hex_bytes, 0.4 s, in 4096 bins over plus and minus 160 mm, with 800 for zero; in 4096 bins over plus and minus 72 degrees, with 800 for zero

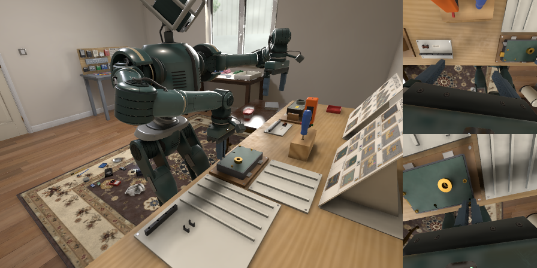R 59 385 649, 0 100 0, -61 0 -79, 8. L 307 209 883, -1 100 1, -77 0 -64, 110. Base. Camera 454, -1 42 91, 100 3 0

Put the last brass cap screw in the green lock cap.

8037FA821800800800FFF800800800800800800000800800800
